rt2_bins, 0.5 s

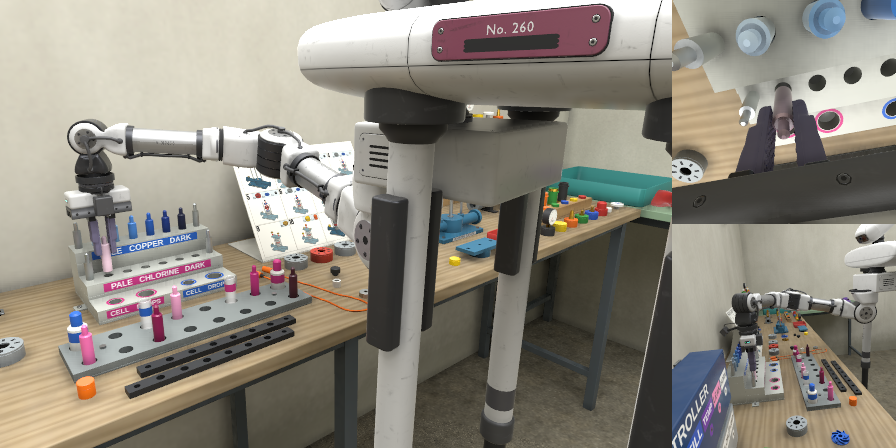R 803 225 968, -1 0 -100, -11 -99 0, 17. Base. Camera -190 576 1292, 67 -69 -28, -72 -69 0

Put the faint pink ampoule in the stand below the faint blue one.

0 128 128 117 128 128 128 225 128 128 128
